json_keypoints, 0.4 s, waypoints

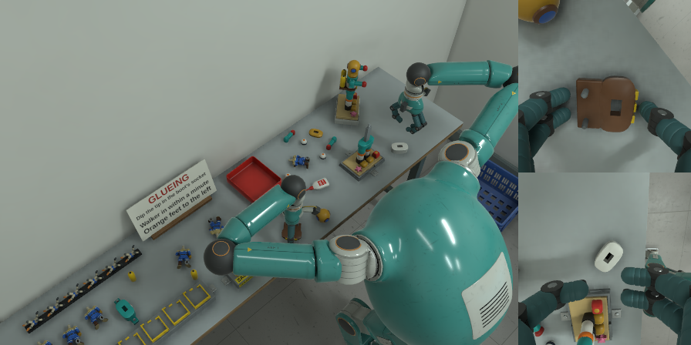R 357 -345 120, -1 -1 -100, -100 1 1, 29, tips 0 -24 130, 12 23 131, -12 22 130. L 358 180 16, 1 -1 -100, -68 74 -1, 71, tips 0 45 146, 12 -43 147, -12 -43 147. Base. Camera -266 797 1475, 47 -38 -80, -65 -76 -3
{"right": {"points": [358.2, -343.8, 240.3, 382.0, -345.2, 120.2, 332.9, -344.7, 120.5], "thumb": [0.0, -23.6, 129.7], "index": [11.5, 23.0, 131.0], "middle": [-11.5, 22.3, 130.5]}, "left": {"points": [357.0, 181.1, 136.3, 327.1, 213.6, 15.8, 388.6, 146.5, 16.8], "thumb": [0.0, 44.8, 145.5], "index": [11.5, -43.2, 146.7], "middle": [-11.5, -43.5, 146.8]}, "base": [0.0, 0.0, 0.000]}

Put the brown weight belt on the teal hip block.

{"right": {"points": [358.5, -343.6, 240.3, 382.4, -345.0, 120.2, 333.0, -344.6, 120.5], "thumb": [0.0, -24.2, 129.8], "index": [11.5, 23.4, 131.0], "middle": [-11.5, 21.9, 130.4]}, "left": {"points": [357.4, 180.9, 134.0, 334.2, 206.0, 14.0, 380.3, 155.6, 14.1], "thumb": [0.0, 36.7, 145.3], "index": [11.5, -36.4, 146.5], "middle": [-11.5, -37.8, 146.5]}, "base": [0.0, 0.1, 0.000]}
